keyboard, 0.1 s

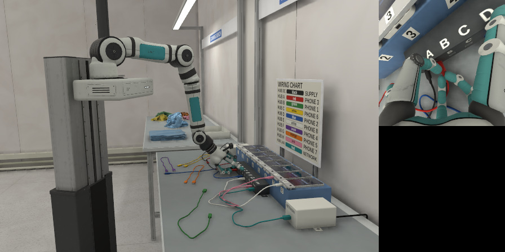R 209 495 1611, 67 73 10, -72 68 -12, 12, tips 0 -14 132, 112 -37 130, 8 11 132, -8 11 132, -113 -36 129. Base. Camera 1366, 0 16 99, 100 3 0

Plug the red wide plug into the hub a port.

> d2 x12
